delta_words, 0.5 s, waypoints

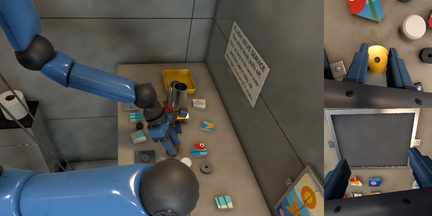R 29 524 164, 0 100 0, -29 0 96, 94. L 85 696 538, 48 86 -16, -32 0 -95, 31. Base. Camera 722, 4 69 72, 100 -6 0

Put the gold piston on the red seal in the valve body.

R right 0 L left 2 up 156 away 22 ccw 3 close 11 B500500500
